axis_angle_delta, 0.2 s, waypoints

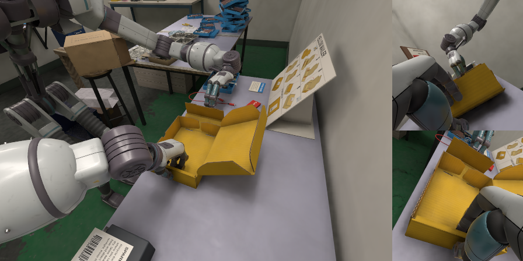R 667 -152 41, -1 -4 -100, 25 97 -4, 3, tips 15 44 151, 26 65 152, 6 71 152. L 693 190 65, -3 -61 -79, 3 79 -61, 36, tips 21 -30 153, 30 -86 155, 6 -86 155. Base. Camera 878 -413 533, -29 66 -70, 93 36 -5

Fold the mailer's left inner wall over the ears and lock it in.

right position: -0.1 -0.2 -1.8; rotation: -0.15 0.96 0.26 0.7; gripper: 0.0; thumb: 1.0 3.2 -1.3; index: 0.3 -1.8 -0.8; middle: 0.0 -0.5 -0.2
left position: 0.2 0.0 -0.3; rotation: 0.96 0.15 0.22 0.4; thumb: 0.0 0.0 0.0; middle: 0.0 0.0 0.0
base: 0.0 0.0 0.0
